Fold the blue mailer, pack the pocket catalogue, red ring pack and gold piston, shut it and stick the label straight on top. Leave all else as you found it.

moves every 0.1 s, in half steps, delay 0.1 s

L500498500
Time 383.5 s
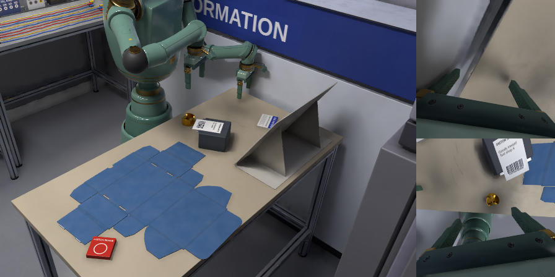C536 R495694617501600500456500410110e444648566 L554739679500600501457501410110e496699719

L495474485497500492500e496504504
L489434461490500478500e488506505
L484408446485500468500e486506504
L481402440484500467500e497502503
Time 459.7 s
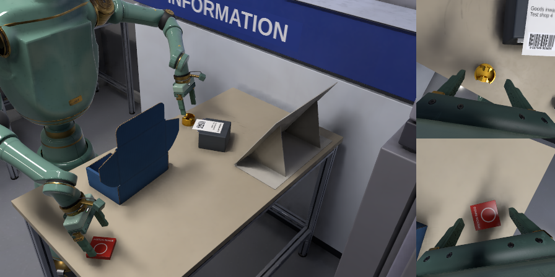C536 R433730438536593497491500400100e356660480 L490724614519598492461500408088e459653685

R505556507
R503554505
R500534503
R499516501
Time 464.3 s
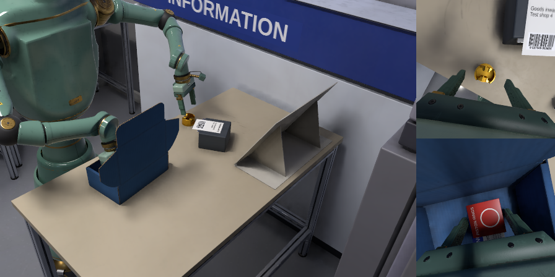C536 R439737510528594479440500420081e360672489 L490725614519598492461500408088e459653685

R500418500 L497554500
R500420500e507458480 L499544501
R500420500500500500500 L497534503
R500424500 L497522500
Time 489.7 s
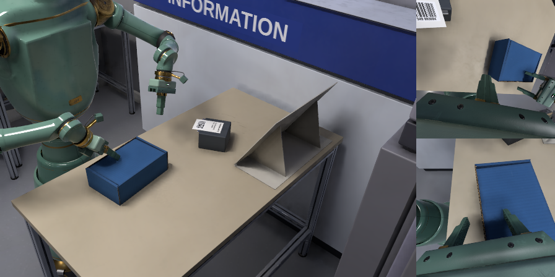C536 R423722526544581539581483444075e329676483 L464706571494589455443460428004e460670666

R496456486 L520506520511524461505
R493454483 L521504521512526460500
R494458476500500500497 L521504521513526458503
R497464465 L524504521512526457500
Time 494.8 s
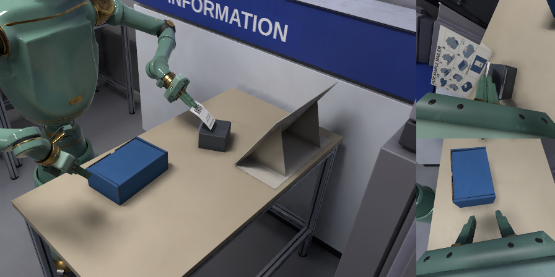C536 R415700476544581539581483444044e321658473 L496701578571549449451586514000e459662678

L413484412502518504500
L408492408502520507500e508540419
L410492409502520507500e506534412
L410492409503518505500e499534408
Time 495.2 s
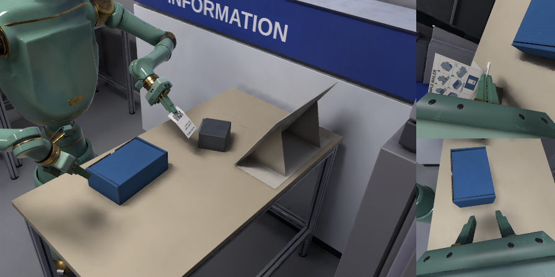C536 R415700475544581539581483444044e321658473 L477697559561553441450583522000e461670664

L407492409503518505500e492532404
L408492410502520507500e487526403
L408492410502520507500e482522403
L411492413502518504500e475518402
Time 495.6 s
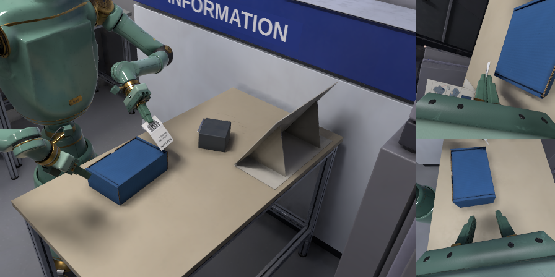C536 R415701475544581539581483444044e321658473 L456696539550557434449580531000e459677643

L412496416502514504500e469514405
L419504422500510503500e462514410
L431508433e460514424
L460506461
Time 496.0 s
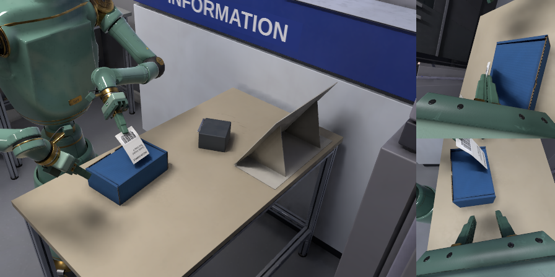C536 R415701475544581539581483444044e321658473 L438697521542559431451579537000e452681622

hold
L500500503
hold
hold
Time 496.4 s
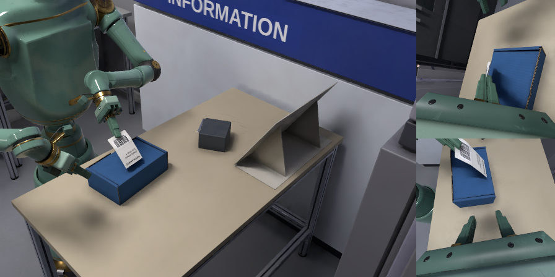C536 R415700475544581539581483444044e321658473 L435697518542558431451579536000e448682616

hold
R512502516506518508493 L500510500
R527504530511536518487 L499520499
R533504535510542522500 L499524499
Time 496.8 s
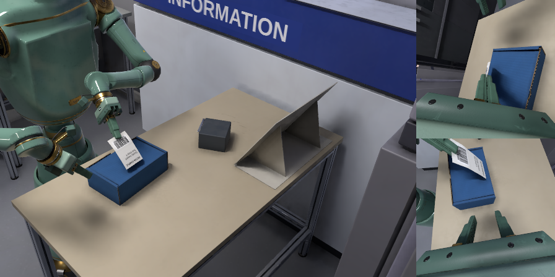C536 R418701478544582537574491433031e323658473 L435699518542558431451579536000e448682616

R532504536511542523494 L497524500
R530506535513542522500 L493522505503500503500
R530506535513544522494 L485520511503500505500
R530504535513544522500 L484520512503500505500
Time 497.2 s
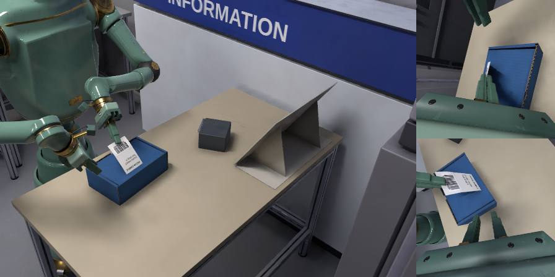C536 R424702485541586532553507415019e329658473 L434704518541560431450578537000e447683617

R530504535513542522493 L487522512503500505500
R530506535513542522500 L486524509503500505500
R530506535511542523496 L488524508503500505500
R529504537510542522500 L492524506503500505500
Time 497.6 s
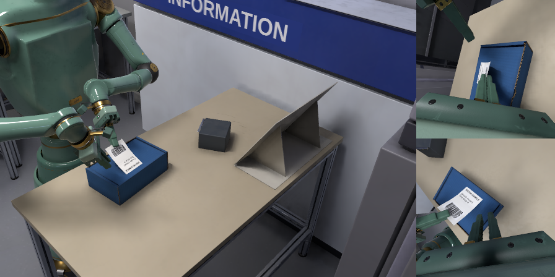C536 R432704493535590528516523404006e341658474 L431710521539563433446575539000e445686619

R531506538511542521494 L495522506504500504500
R535514545511540521500 L496518504504500504500
R541524553510536519500 L496516502
R546540563508524512500 L499514501502500504500
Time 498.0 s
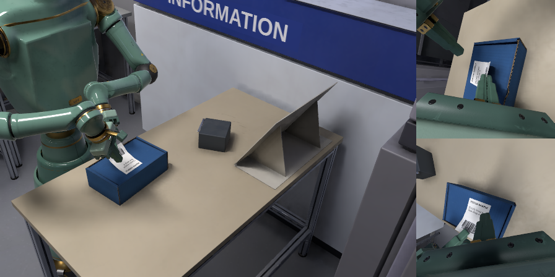C536 R439707501529592526487531406000e349657476 L430714521537566435444572541000e445687619

R545550564 L499512501
R525552541500502500500 L500508500501500501500
R506546514
R499534501
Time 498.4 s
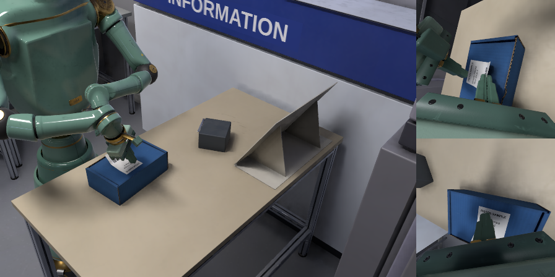C536 R447717512527593526478532408000e360662483 L430716522536567435443571542000e444687620

R499522499
R500512500
hold
hold
L499500501500500500512
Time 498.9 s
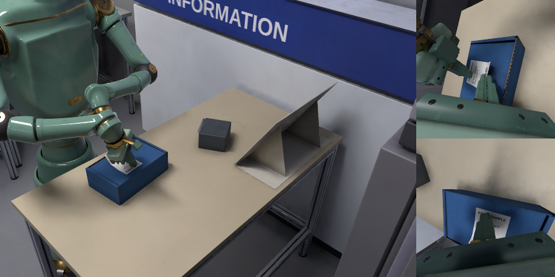C536 R447720512528592526479532408000e360664484 L430716521536567435443571542000e444687620

hold
hold
hold
L501496499500500500519
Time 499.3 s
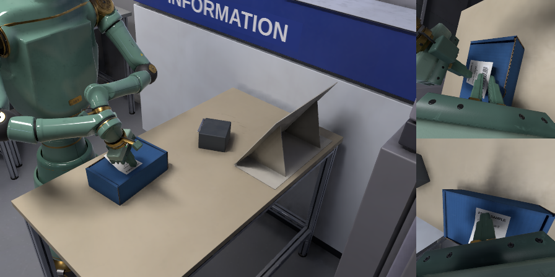C536 R447720512528592526479532408000e360664484 L429716522536567435443571542012e444687620

L500488500e505492497
L493484507500500500503
L482488514
L473494519
